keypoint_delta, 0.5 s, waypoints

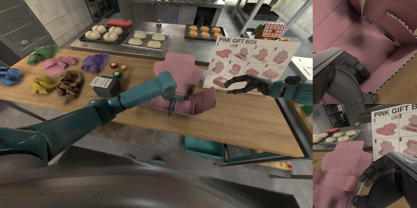R 339 364 330, -81 59 8, 16 9 98, 31, tips 15 24 125, 21 70 125, 4 70 125. L 83 513 289, -2 89 -46, -31 -45 -84, 36, tips 15 -21 124, 21 -72 126, 4 -72 125. Base. Camera 541, 0 83 55, 100 0 0

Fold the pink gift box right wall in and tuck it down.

R500500500499500496501501504t500500500i500500500m500500500 L501485502485479460514522540t500527500i500473500m500475502 B500500500
